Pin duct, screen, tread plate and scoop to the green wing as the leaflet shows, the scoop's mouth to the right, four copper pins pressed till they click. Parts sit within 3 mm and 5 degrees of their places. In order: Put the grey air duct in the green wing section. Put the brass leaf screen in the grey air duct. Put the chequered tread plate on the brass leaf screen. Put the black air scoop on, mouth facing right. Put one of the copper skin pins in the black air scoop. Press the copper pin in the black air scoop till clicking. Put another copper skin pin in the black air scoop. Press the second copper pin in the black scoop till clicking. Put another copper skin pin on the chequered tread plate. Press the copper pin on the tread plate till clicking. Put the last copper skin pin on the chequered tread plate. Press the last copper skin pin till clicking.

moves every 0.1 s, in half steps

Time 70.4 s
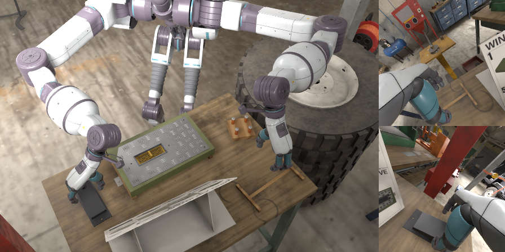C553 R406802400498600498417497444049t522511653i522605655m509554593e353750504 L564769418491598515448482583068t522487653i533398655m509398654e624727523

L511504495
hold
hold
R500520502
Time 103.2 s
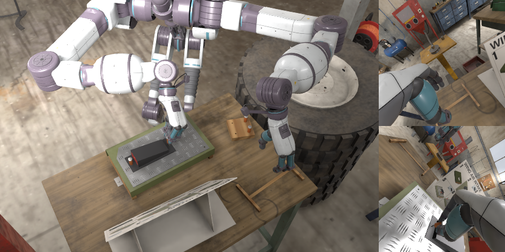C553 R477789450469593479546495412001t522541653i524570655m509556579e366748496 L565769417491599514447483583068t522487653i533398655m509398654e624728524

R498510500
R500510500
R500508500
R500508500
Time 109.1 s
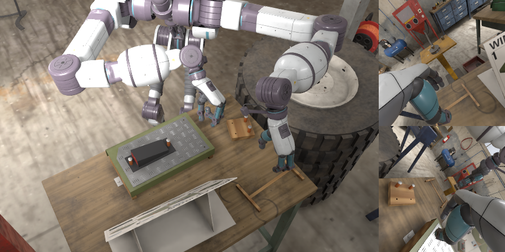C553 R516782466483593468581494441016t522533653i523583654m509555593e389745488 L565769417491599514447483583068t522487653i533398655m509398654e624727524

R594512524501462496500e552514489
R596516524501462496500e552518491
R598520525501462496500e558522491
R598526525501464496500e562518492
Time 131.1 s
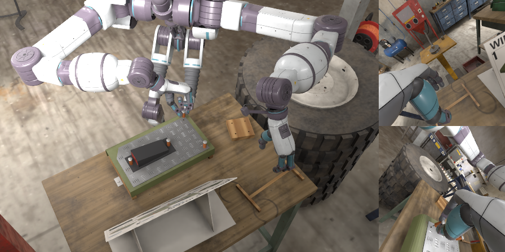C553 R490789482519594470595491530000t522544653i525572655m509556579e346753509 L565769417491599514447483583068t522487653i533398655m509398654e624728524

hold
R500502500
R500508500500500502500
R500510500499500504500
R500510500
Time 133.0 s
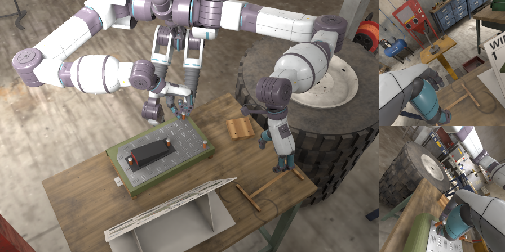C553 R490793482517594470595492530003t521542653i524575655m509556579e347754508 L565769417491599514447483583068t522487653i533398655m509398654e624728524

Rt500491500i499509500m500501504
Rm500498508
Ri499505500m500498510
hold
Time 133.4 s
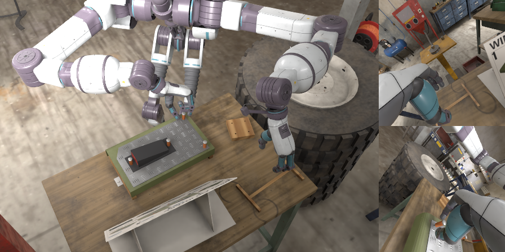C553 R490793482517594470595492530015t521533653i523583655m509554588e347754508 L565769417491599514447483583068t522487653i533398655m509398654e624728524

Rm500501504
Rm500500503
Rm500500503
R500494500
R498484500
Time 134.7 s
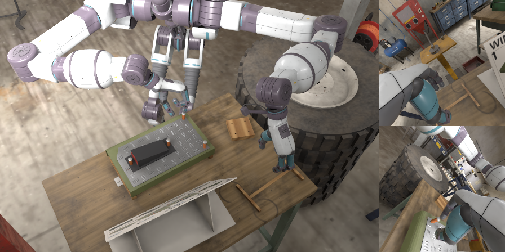C553 R484785480517594470595492530016t521533653i523584655m509554593e343750511 L565769417491599514447483583068t522487653i533398655m509398654e624728524

R498516498e494508503
R500520500
R498522500500500500500
R498526500
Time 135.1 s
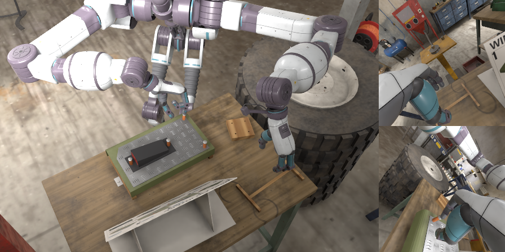C553 R484788480518594470595491530017t521533653i522585655m509554593e342752512 L565769417491599514447483583068t522487653i533398655m509398654e624728524

R496528498i500497499
R496528498i501495499
R499528496i501493499
R499528496i501492499
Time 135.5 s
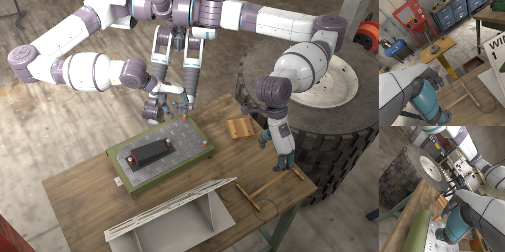C553 R484788480520593470595489530018t521533653i522588655m509554593e341754512 L565769417491599514447483583068t522487653i533398655m509398654e624728524

Ri501491499
Ri501490499
Ri502489499
R498520498i502488499
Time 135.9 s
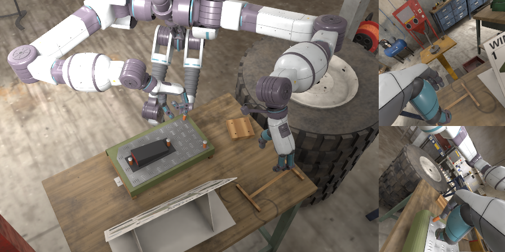C553 R484788480521593470595489530018t521533653i522588655m509554593e341755513 L565769417491599514447483583068t522487653i533398655m509398654e624728524

R500508498i502487499
R500500498i502487498
R498494498
R498494498i501496499
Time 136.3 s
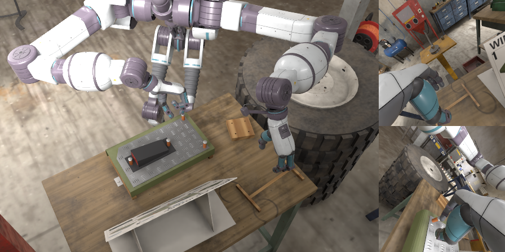C553 R484787480518594470595491530011t521533653i524575653m509554593e342753512 L565769417491599514447483583068t522487653i533398655m509398654e624728524

R498500500i499504501
R498508500i499507501
R498514500i499507501
R498518498i499506501e498502502
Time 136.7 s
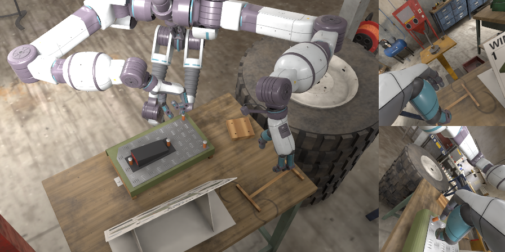C553 R483788480518594470595491530014t521533653i523580654m509554593e342753512 L565769417491599514447483583068t522487653i533398655m509398654e624728524

R498526498i499505501
R498528498i499505501
R498528500
R500530498i499505501
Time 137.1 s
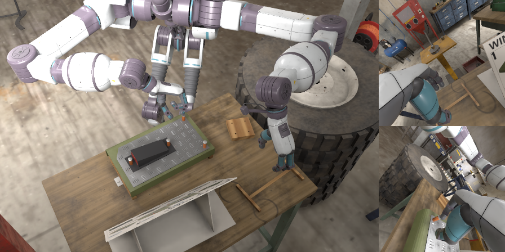C553 R483789480520593469595490530015t521533653i523582654m509554593e341754513 L565769417491599514447483583068t522487653i533398655m509398654e624728524

hold
Ri499505502
Ri499506502
hold
R502524498t500496500i498511501
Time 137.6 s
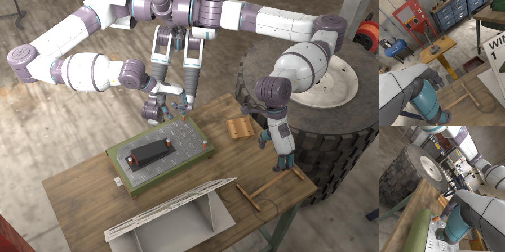C553 R483789480520593469595489530015t521533653i523582654m509554593e340754513 L565769417491599514447483583068t522487653i533398655m509398654e624728524

R504516499t500492500i498516501
R506508499t500490500i497521501
R506498501t500489500i497526500
R504488501t501489500i499519499
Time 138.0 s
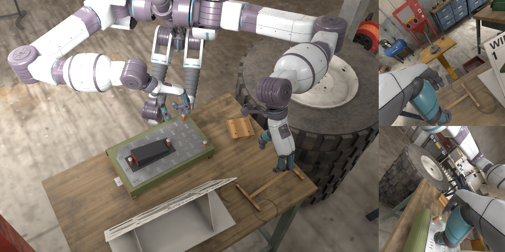C553 R484789480518594470595491530038t521521653i520605655m509554593e341754512 L565769417491599514447483583068t522487653i533398655m509398654e624728524

R502478502t501490500i501504499
R498468502i501496500
R492454501e494468503
R482442502
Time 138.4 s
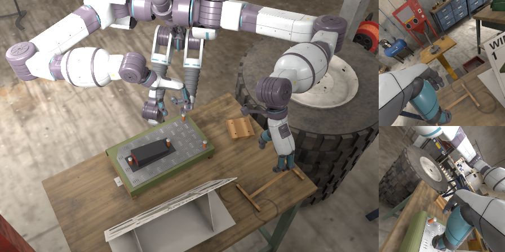C553 R483780480518594470595492530046t522513653i521604654m509554593e341749512 L565769417491599514447483583068t522487653i533398655m509398654e624728524

R471428504
R455424508i500499500
R436426510e456464541
R424438512
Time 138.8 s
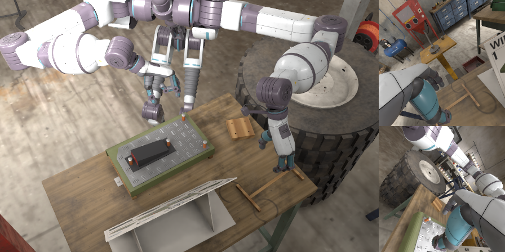C553 R472764482518593469595492530045t522513653i521603654m509554593e335742518 L565769417491599514447483583068t522487653i533398655m509398654e624728524

R419454516
R424478514
R434498510
R453512506e467510540
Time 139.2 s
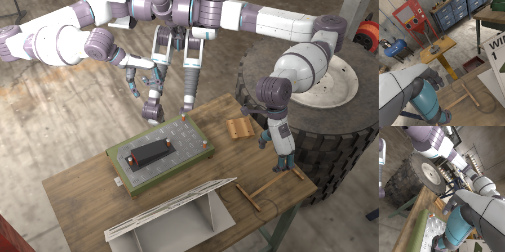C553 R456760485518593469595492530045t522513653i521603654m509554593e324742529 L565769417491599514447483583068t522487653i533398655m509398654e624728524

R473516505
R488512502
R496506501
R500502500
hold
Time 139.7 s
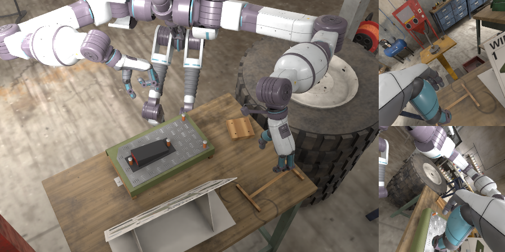C553 R454763486518594470595492530045t522513653i521603654m509554593e321744533 L565769417491599514447483583068t522487653i533398655m509398654e624728524

hold
R510494499500504500500t499503500i500496500
R522488499500508500500t499507500i500493500
R537488497500514500500t500510500i501490500
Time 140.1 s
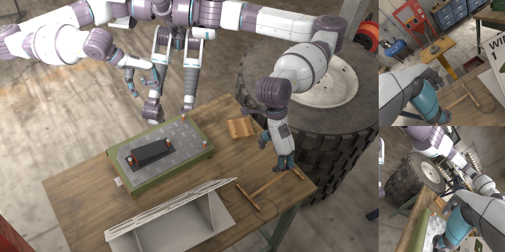C553 R457761485516594469596492526039t521517653i521598654m509554593e323742531 L565769417491599514447483583068t522487653i533398655m509398654e624728524

R549492494500520500500t500511500i501489500e526466471
R559496496500528500500t500510500i501489500
R563502496500534500500t500509500i501490500
R561512496498536500500t500502500i500496500
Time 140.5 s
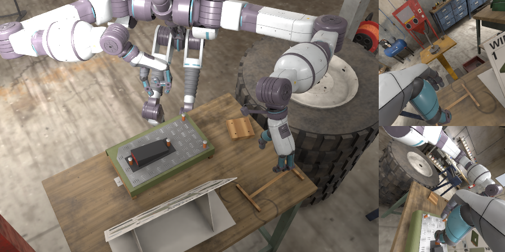C553 R469761484509594467600493505020t521529653i523585655m509554593e330734524 L565769417491599514447483583068t522487653i533398655m509398654e624727524

R559518496498538500500t500503500i500497500
R557524497498538498500
R553530497498538498500t501510498i501490498m500500498
R549538496498538500500t500502500i500499500m500500501e559484453
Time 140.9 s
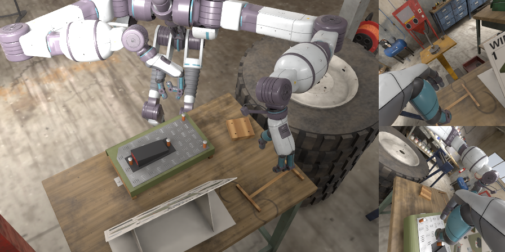C553 R481767483499594466597492476012t522535653i523580654m509554592e340729514 L565769417491599514447483583068t522487653i533398655m509398654e624728524

R547544496498538500500t501506499i501496499m500500499e563488452
R543550497498536500500t499497501i499504501m500500501
R535556496498534500500
R525560497498528500500
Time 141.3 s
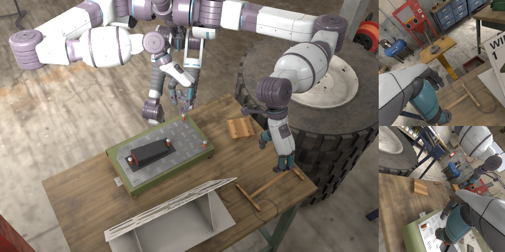C553 R489778482491594467588492452015t521533653i523582655m509554593e354729504 L565769417491599514447483583068t522487653i533398655m509398654e624727524

R514556500498520500500t500499500
R506544501
R502528500e509510495
R500514500e504504499
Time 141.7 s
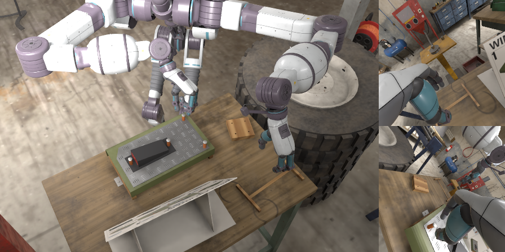C553 R490786482489594467584491447015t521533653i523583655m509554593e359734500 L565769417491599514447483583068t522487653i533398655m509398654e624727524

hold
hold
hold
R493500505500502500500
